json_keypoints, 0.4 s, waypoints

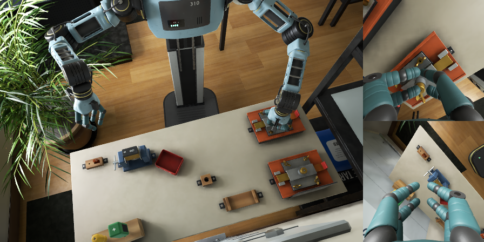R 491 -394 330, 31 -12 -94, -75 58 -32, 14, tips 19 -15 131, 19 15 131, -19 15 131, -19 -15 131. L 487 339 88, 0 0 -100, -56 -83 0, 0, tips 1 0 132, 19 -13 105, -19 -13 105, -19 13 105. Base. Camera 925 -53 1138, -44 -2 -90, 11 99 -7
{"right": {"points": [454.3, -379.2, 443.3, 503.8, -403.7, 335.4, 478.4, -384.2, 324.6], "thumb": [19.0, -14.9, 131.1], "index": [18.6, 15.1, 131.3], "middle": [-18.6, 15.0, 131.0], "ring": [-18.6, -15.0, 131.0]}, "left": {"points": [487.7, 338.4, 208.1, 481.8, 330.2, 88.1, 492.9, 346.9, 88.1], "thumb": [1.2, -0.5, 132.3], "index": [18.6, -12.7, 105.5], "middle": [-18.6, -13.0, 105.2], "ring": [-18.6, 12.7, 105.3]}, "base": [0.0, 0.0, 0.000]}

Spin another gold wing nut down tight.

{"right": {"points": [455.0, -379.3, 443.1, 504.8, -403.9, 335.4, 479.2, -384.3, 324.5], "thumb": [19.0, -14.7, 131.1], "index": [18.6, 15.9, 130.9], "middle": [-18.6, 15.8, 131.1], "ring": [-18.6, -15.3, 130.7]}, "left": {"points": [487.6, 338.5, 193.1, 481.7, 330.3, 73.1, 493.0, 346.8, 73.1], "index": [18.6, -13.3, 105.6], "middle": [-18.6, -13.0, 106.0], "ring": [-18.6, 13.1, 106.1]}, "base": [0.2, -0.1, 0.000]}
